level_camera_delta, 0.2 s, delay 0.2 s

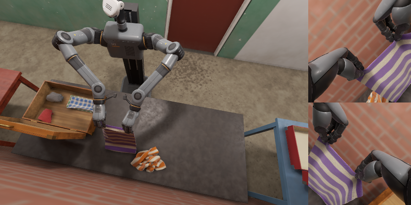R -285 874 220, -5 90 -44, 7 -43 -90, 0, tips 17 39 124, 24 52 125, 6 53 125, -13 48 121. L -135 870 190, -7 90 -44, 36 43 83, 0, tips 15 -39 124, 24 -54 126, 6 -52 126, -13 -48 121. Base. Camera 1999, 2 92 39, 100 -3 0

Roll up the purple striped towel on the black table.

R505546544507500499500t507542475i498473486m500486493r499501500 L507547545508500498500t508457475i498527486m500515492r500500500 B500500500
